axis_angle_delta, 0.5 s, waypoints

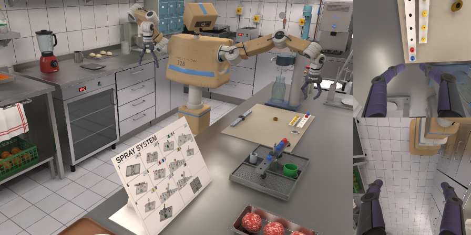R 285 -192 290, 0 0 -100, 0 100 0, 126, tips 0 -74 146, 0 74 147. L -89 757 157, -9 0 -100, -1 -100 0, 31, tips 0 24 146, 0 -23 147. Base. Camera 1821 1065 774, -76 -51 -40, -56 83 1

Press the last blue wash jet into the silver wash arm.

right position: 0.0 0.0 0.0; rotation: 0.32 0.94 0.12 0.1
left position: 0.0 0.0 0.0; rotation: 0.26 0.96 0.02 0.6; gripper: 3.1; thumb: 0.0 0.0 0.0; index: 0.0 0.0 0.0
base: -2.9 0.0 0.0
